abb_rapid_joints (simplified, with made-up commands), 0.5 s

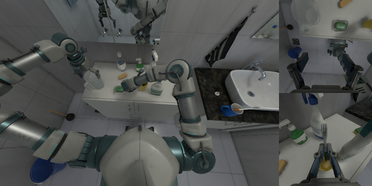R joints 122 -8 -128 99 -103 91 -38, 528 -30 1003, 65 -54 -53, -65 -76 0, 9. L joints -18 133 35 107 129 -85 36, 418 309 1160, 0 0 -100, 0 -100 0, 96. Torso joints 340. Base. Camera 81 6 1624, 45 1 -89, 2 -100 0
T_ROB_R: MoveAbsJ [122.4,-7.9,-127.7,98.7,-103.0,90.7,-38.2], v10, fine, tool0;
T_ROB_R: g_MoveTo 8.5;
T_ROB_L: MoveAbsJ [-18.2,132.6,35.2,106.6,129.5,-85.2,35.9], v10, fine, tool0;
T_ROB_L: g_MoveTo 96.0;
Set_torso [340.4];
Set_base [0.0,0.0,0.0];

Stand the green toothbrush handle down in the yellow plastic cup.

T_ROB_R: MoveAbsJ [121.2,-8.2,-128.4,98.6,-103.8,90.3,-37.2], v30, fine, tool0;
T_ROB_R: g_MoveTo 0.0;
Set_base [0.1,-0.2,0.0];
